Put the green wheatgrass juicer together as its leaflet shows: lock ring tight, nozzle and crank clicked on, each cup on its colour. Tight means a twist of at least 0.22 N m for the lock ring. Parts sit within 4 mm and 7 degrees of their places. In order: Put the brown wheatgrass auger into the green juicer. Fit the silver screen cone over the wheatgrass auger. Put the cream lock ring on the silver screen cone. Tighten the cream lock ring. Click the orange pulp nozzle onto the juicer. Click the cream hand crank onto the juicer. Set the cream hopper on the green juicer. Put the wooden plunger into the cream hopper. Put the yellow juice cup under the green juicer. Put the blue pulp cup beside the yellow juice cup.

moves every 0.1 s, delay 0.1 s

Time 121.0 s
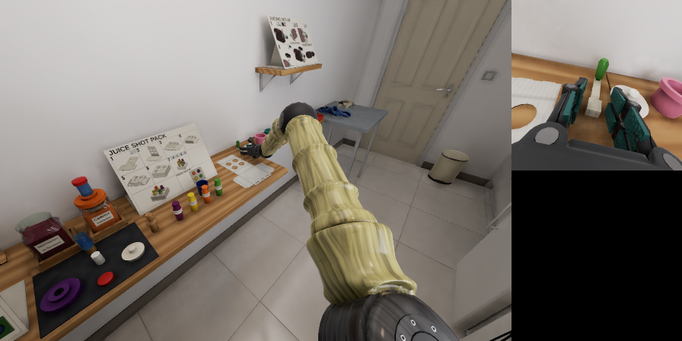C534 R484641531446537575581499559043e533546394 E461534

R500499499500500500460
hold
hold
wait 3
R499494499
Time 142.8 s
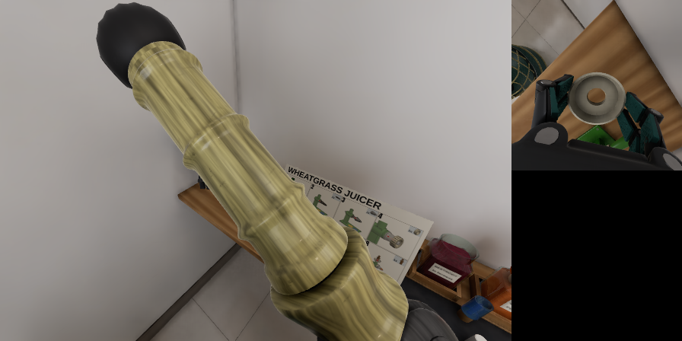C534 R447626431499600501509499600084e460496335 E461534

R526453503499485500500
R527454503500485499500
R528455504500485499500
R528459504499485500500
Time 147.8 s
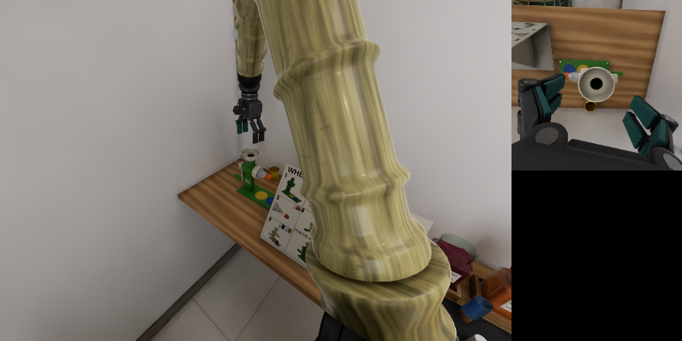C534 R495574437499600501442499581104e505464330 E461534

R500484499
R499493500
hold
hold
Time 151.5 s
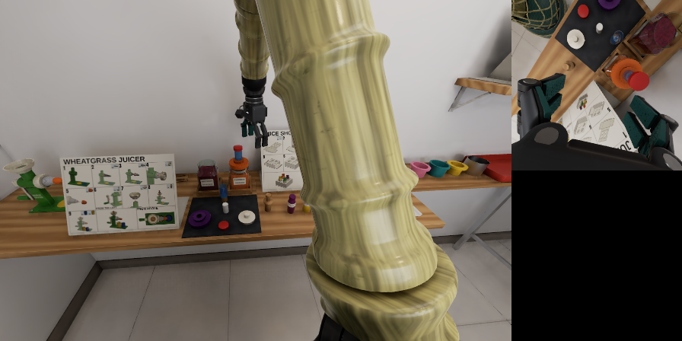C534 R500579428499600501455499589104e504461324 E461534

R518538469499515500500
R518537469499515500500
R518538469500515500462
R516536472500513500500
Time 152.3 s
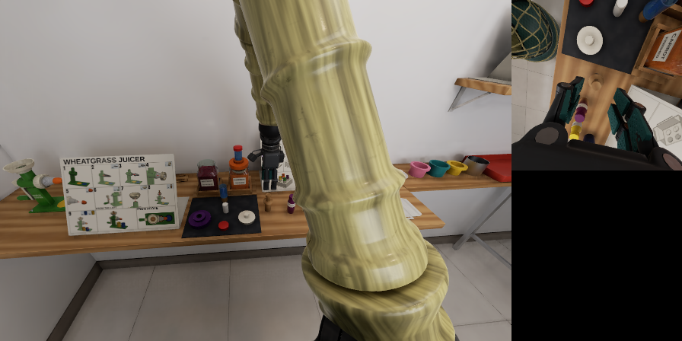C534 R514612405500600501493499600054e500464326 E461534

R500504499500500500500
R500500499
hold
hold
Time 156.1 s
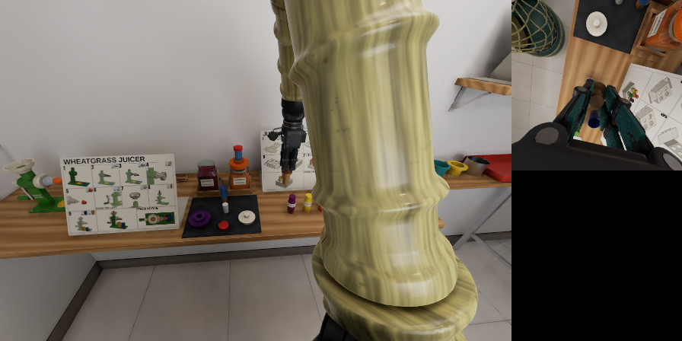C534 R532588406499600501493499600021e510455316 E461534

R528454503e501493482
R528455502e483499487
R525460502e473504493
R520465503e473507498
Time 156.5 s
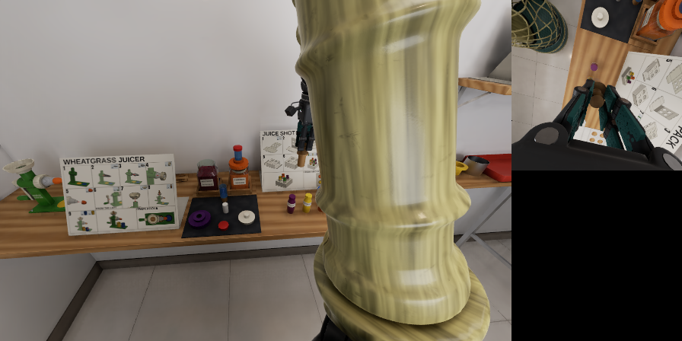C534 R545568407499600501493499600021e510452308 E461534

R515475502e484504500
R509486501e495501499
R505493500
R501498500
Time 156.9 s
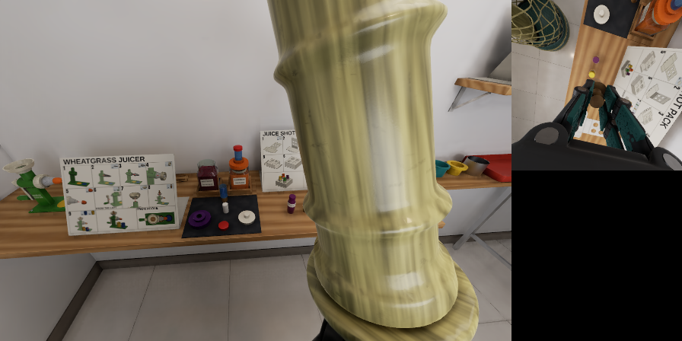C534 R551558408499600500493499600021e504454307 E461534

hold
hold
hold
hold
B502500502
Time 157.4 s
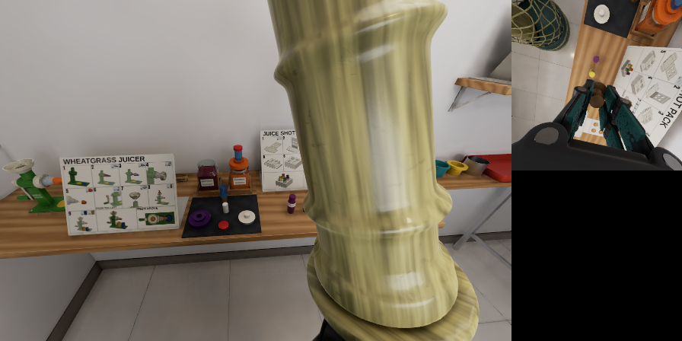C534 R551558408500600500493500600021e504454307 E461534

B509500509
B518500519
B527501529
R496501502 B536501539
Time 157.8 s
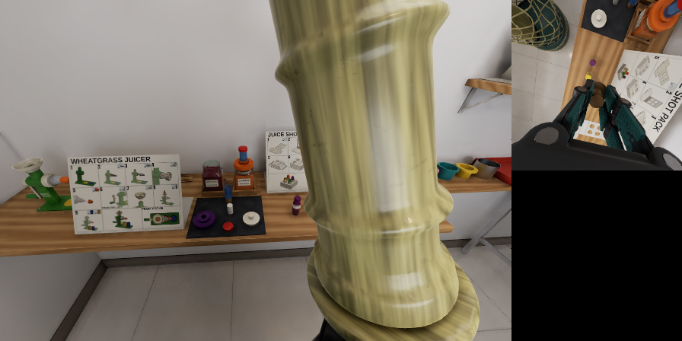C534 R551558408499600501493499600021e504454307 E461534

R496500501 B544502545
B551502554
B557503559
R497499500 B562504565
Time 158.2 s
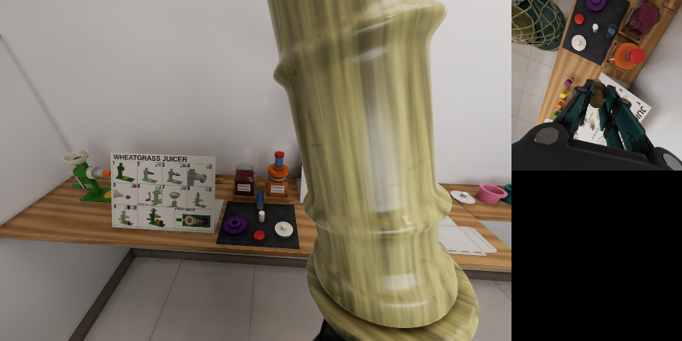C534 R551558408499600500493499600021e504454307 E461534

B564504568
R498499499 B567504570
B568504571
B567504570
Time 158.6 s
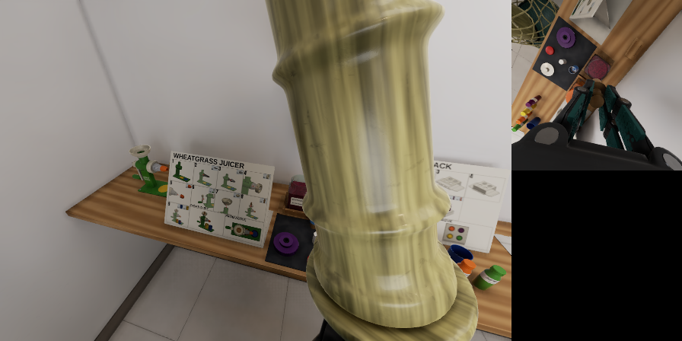C534 R550558408500600500493500600021e504454307 E461534

B564504568
B560504564
B555503558
B549503551
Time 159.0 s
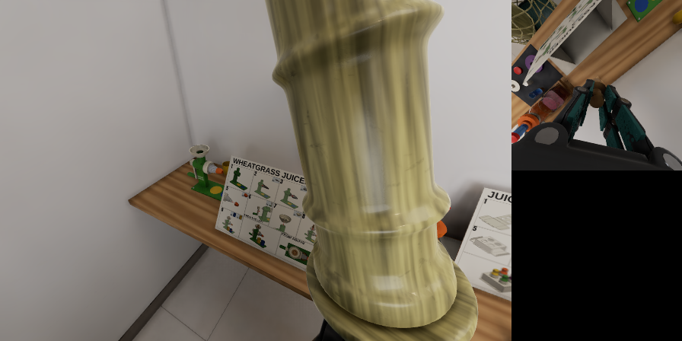C534 R551558408500600500493500600021e504454306 E461534

B542502544
R502499498 B534502534
B524501525
R502498497 B514501514
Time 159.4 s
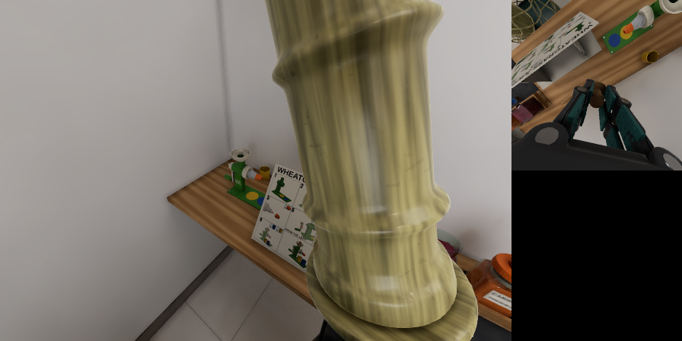C534 R551558408500600500493500600021e504454306 E461534

R504498496
hold
hold
hold
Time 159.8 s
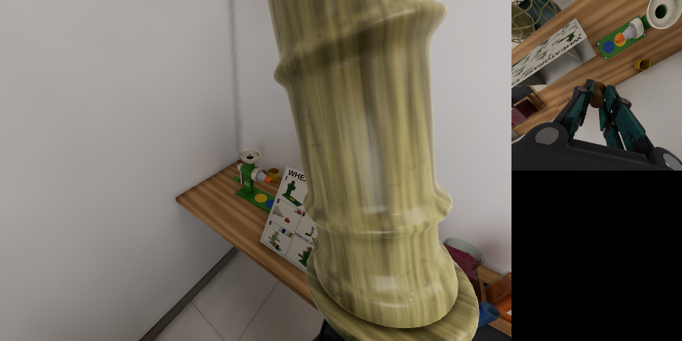C534 R551558408499600501493499600021e504454307 E461534

hold
hold
hold
hold
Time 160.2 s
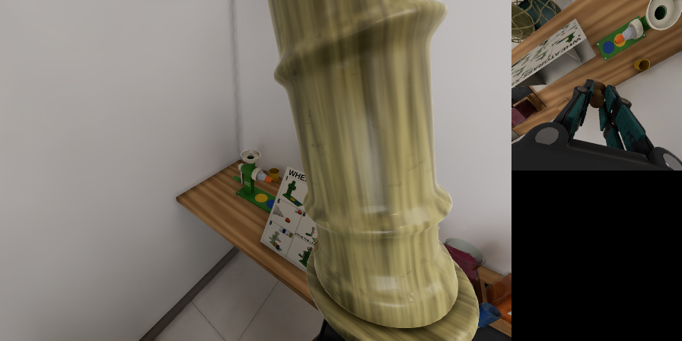C534 R551558408500600500493500600021e504454307 E461534

hold
R494500502500499500500 B500500500
R488501504500497500500
R478503509500494500500
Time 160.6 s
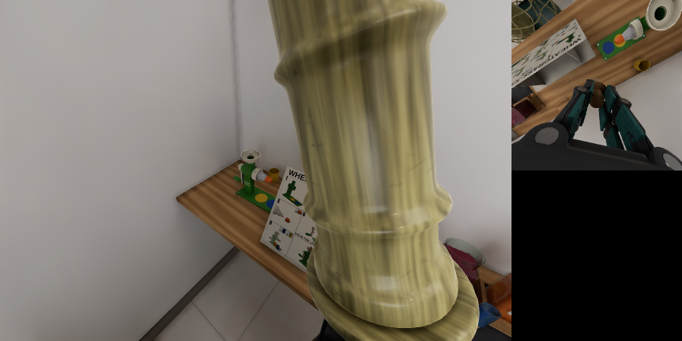C534 R550558408499600500492499600021e504454307 E461534

R469504513500491500500
R460505517500488500500
R454506520501487501500
R452507520501487501500
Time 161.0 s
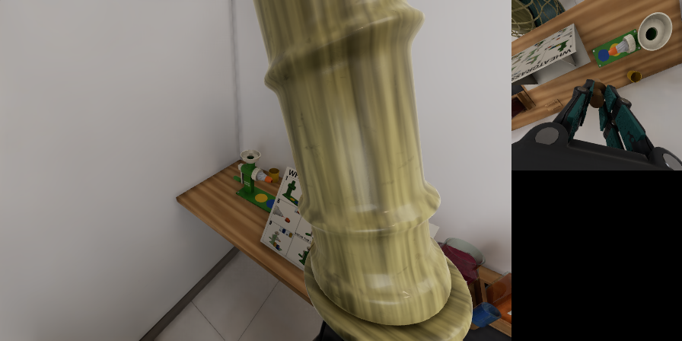C534 R537560414500600500479500598021e501456309 E461534

R452507520500486501500
R452507520500486501500
R452507520501486501500
R452507520501486501500
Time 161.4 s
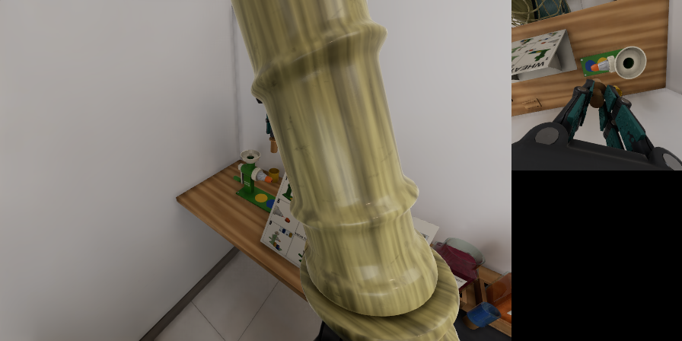C534 R516563423499600500459500591021e496459314 E461534

R455508519501487501500
R466511515501491501500
R478514509500494501500
R490513504
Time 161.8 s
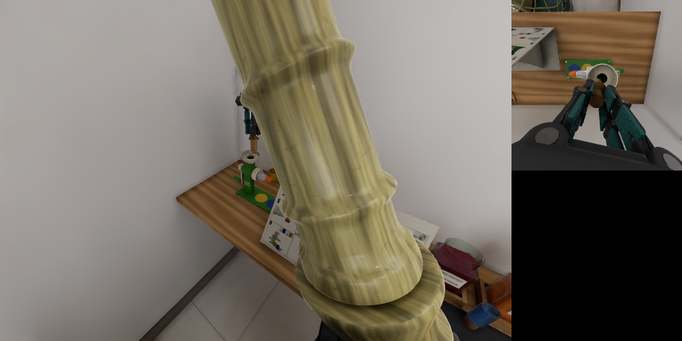C534 R497567431499600500443499582021e492463320 E461534

R498511501
R500507499
hold
hold
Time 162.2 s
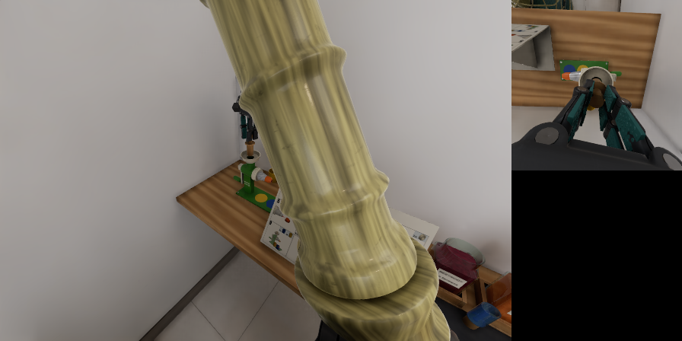C534 R494572432498600500441499581021e491465322 E461534

hold
hold
hold
R501499500
hold
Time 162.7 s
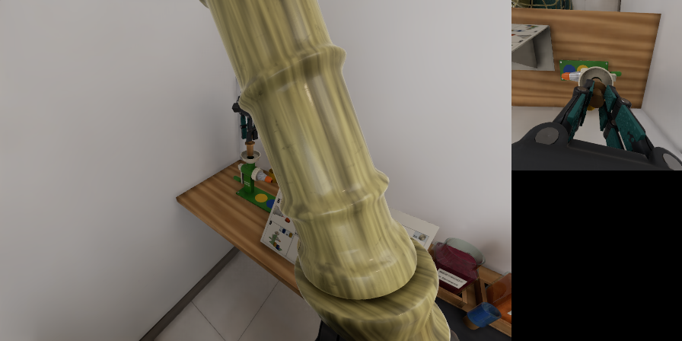C534 R495572432498600500441499581021e491465322 E461534

hold
hold
R499501500
R500502500
R501503499
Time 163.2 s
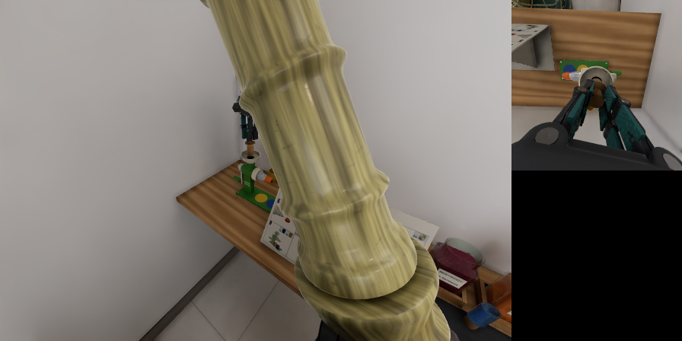C534 R495572433498600500441499581021e491465323 E461534

R501504499
R500506499
R500507499
R500507500
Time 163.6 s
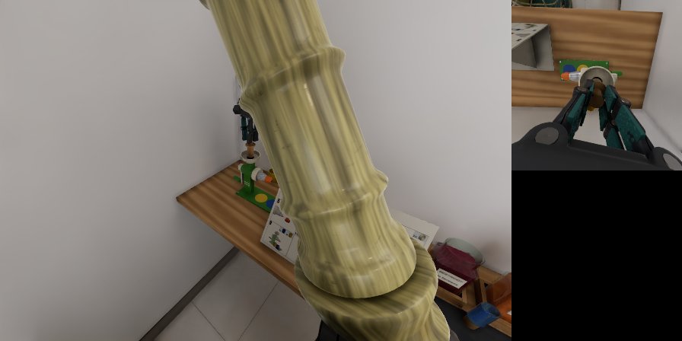C534 R495574432498600500441499581021e491466323 E461534

R500507500
R500506499
R500503499
R500501499
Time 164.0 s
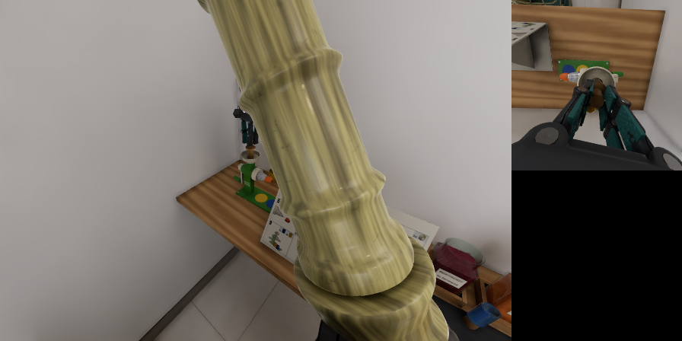C534 R495577432498600500441499581021e491466324 E461534

hold
hold
hold
R500501500
R500503500
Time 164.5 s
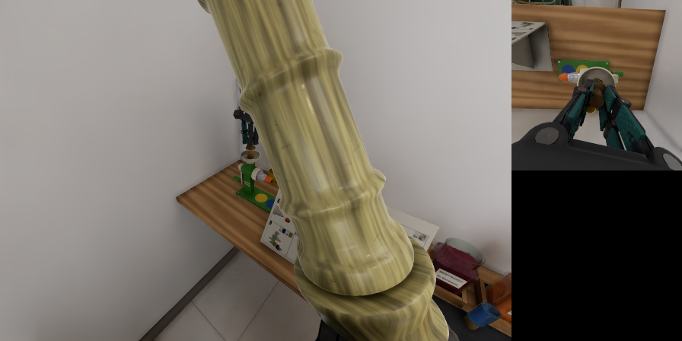C534 R495578432498600501441498581021e491466324 E461534

R500506500e494503501
R500509499e494504502
R499512499e497504504
R500514499e499504505
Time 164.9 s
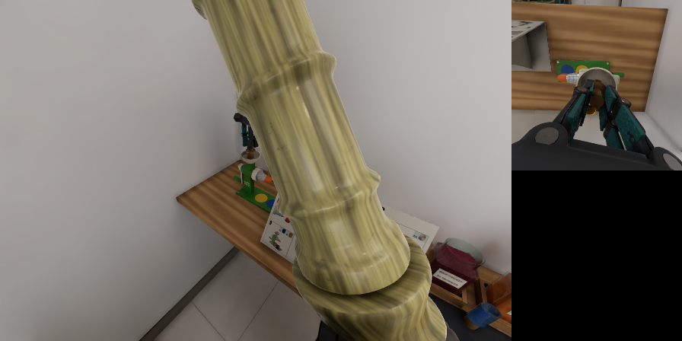C534 R495581432498600500441499581021e490467326 E461534

R500514500e499504506
R500513500e499503506
R500510499e499502504
R500506499e500501502
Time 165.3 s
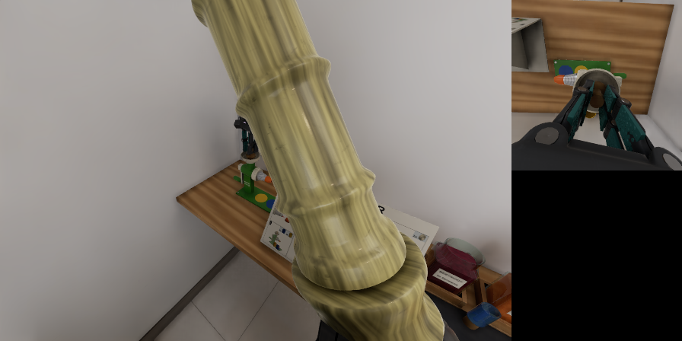C534 R495588433498600500441499581021e489469328 E461534

Re500501500
hold
R500500499500500499500
hold
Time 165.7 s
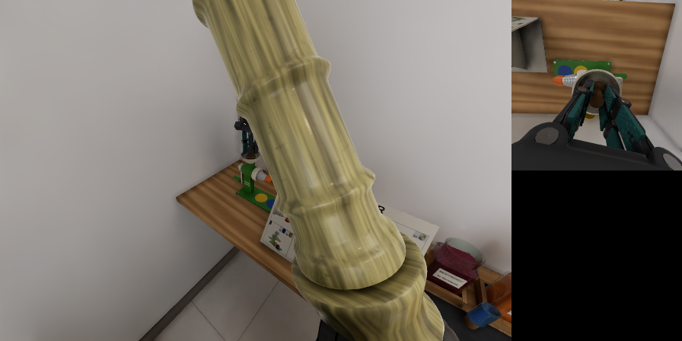C534 R495588432498600501441498581021e489469329 E461534

R500500499500500500518
R500500500
hold
hold
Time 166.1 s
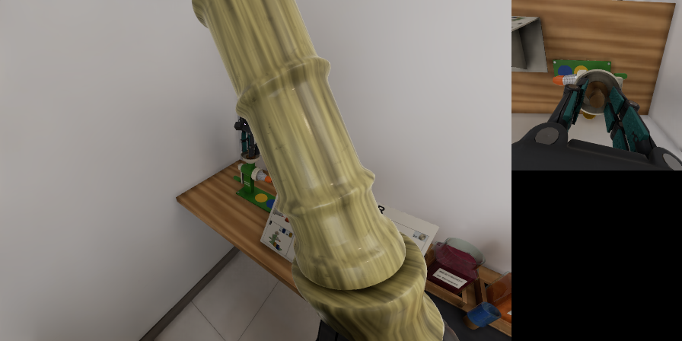C534 R495588432498600501441498581039e489469329 E461534

hold
hold
hold
R500494499
R499486499
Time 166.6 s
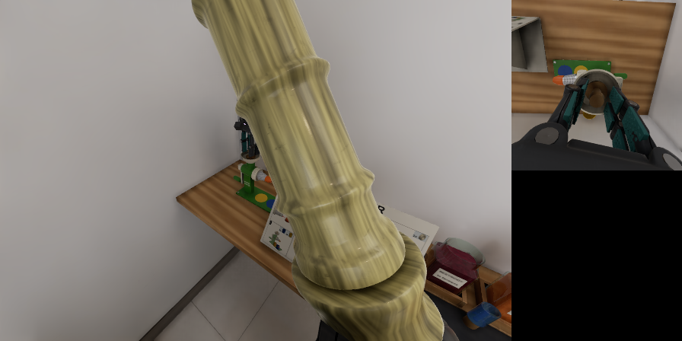C534 R495588432498600501441499581039e489469328 E461534

R500476499
R501469500499501501524
R503470500497503505500
R506475501495506509500
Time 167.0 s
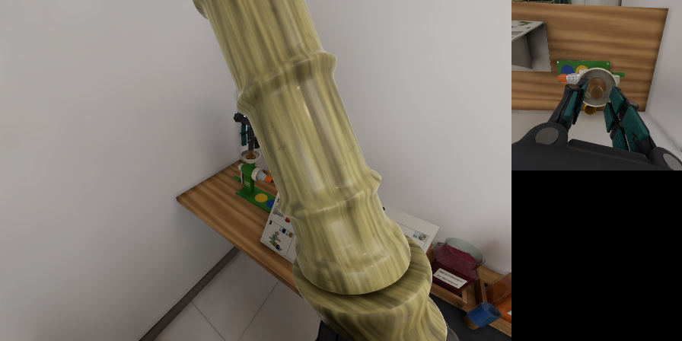C534 R495579432498600500442498581039e491467325 E461534

R509481501494508512500
R509485501494509514500
R509490500494510515500
R509494501494511514500
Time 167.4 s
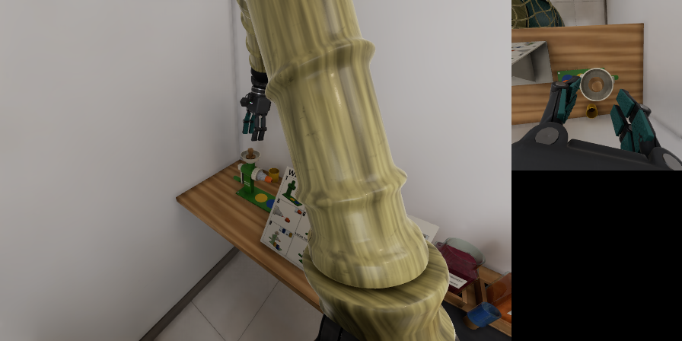C534 R499569433478597493453496588063e509462328 E461534

R509498502494511514500
R509502502495511514500
R509505501496511514500
R510506502497512514500
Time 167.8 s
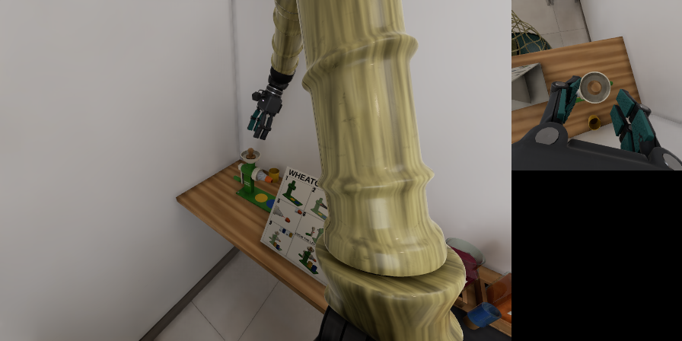C534 R503569433459591491468495595063e520461332 E461534

R510508502497512513500
R510510502497512513500
R511511504498513513500
R512513504499514512500
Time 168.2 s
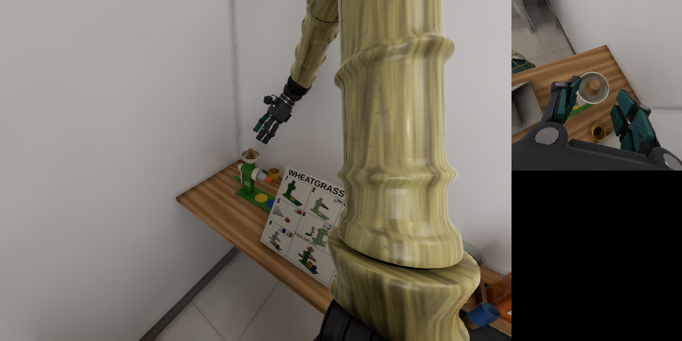C534 R507573435440580496487495599063e536462336 E461534

R512515503500514511500e534504505
R512516503500514511500e531505505
R512517503500515511500e519506506
R513518504500515510500e503506508
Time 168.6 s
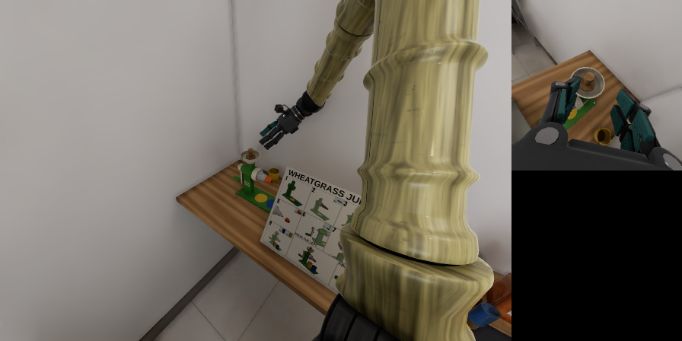C534 R512580437427567509509496600063e551464338 E461534

R514521504501515509500e494507510
R514523504502516509500e494508512
R515525504502517508500e508509511
R516526504502517507500e511510512
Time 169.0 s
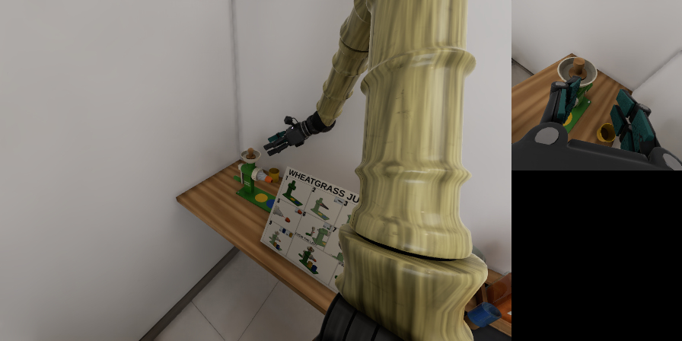C534 R519589439422556528533498594063e551467343 E461534

R517528504503517506500e505512516
R516531505503517505500e511515517
R515535504503516505500e520519519
R517539503503516505500e521524522
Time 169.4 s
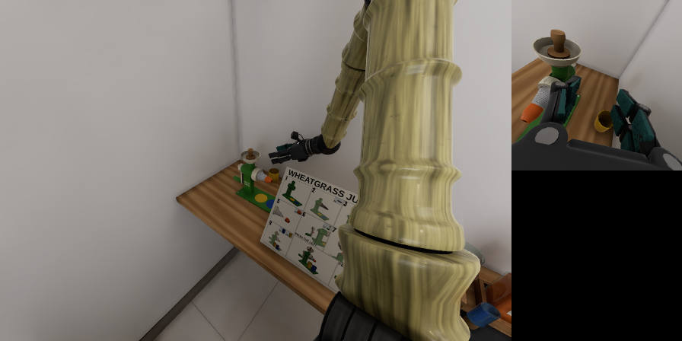C534 R526602441427547550556499583063e556473349 E461534

R518544503503517504500e518528526
R516546504503517502500e514532528
R511543506503514501500e508533528
R506537508503511501500e503532527
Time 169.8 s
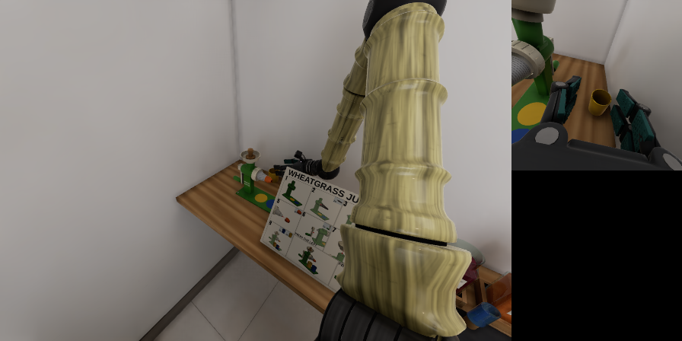C534 R534621443439540569575500566063e564485360 E461534

R498525512502507501500
R491512514
R491504509
R496500502
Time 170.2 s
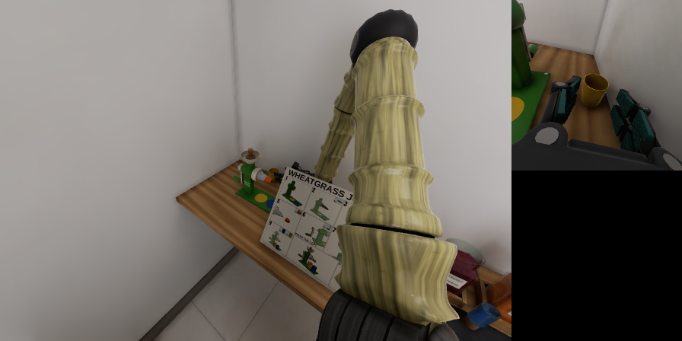C534 R534633448447537576582500558063e565496369 E461534

hold
hold
hold
R499499500
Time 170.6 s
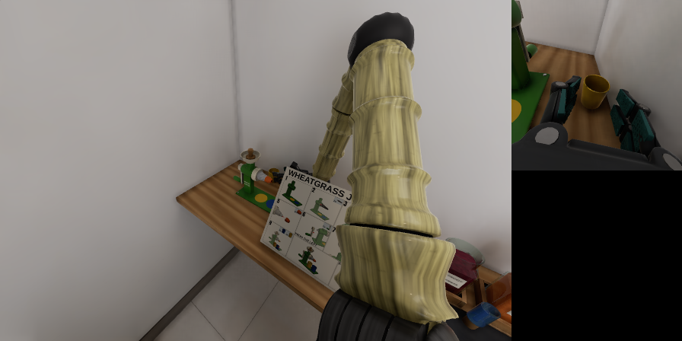C534 R533633449447537576582499558063e564497370 E461534

hold
hold
R499499500
hold
R499499499
